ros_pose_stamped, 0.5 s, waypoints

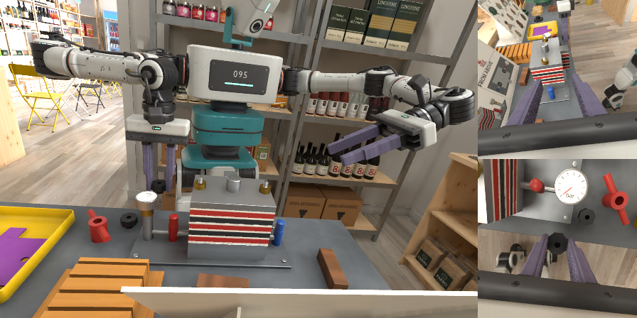R 418 -248 952, 1 0 -100, -19 -98 0, 34. L 542 140 1095, -15 -85 -50, -98 18 0, 56. Base. Camera 955 -231 1265, -87 29 -39, 26 96 12
right_pose: {position: {x: 0.4182, y: -0.2480, z: 0.9525}, orientation: {x: 0.995, y: -0.095, z: 0.003, w: 0.000}}
right_gripper: {position: 0.0343}
left_pose: {position: {x: 0.5415, y: 0.1396, z: 1.0946}, orientation: {x: 0.554, y: -0.665, z: 0.322, w: 0.383}}
left_gripper: {position: 0.0557}
base: {forward: 0.0000, left: 0.0000, turn_left: 0.000}

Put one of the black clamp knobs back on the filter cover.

right_pose: {position: {x: 0.4435, y: -0.2322, z: 1.0570}, orientation: {x: 0.999, y: 0.046, z: 0.002, w: 0.000}}
right_gripper: {position: 0.0000}
left_pose: {position: {x: 0.5415, y: 0.1396, z: 1.0949}, orientation: {x: 0.554, y: -0.665, z: 0.322, w: 0.383}}
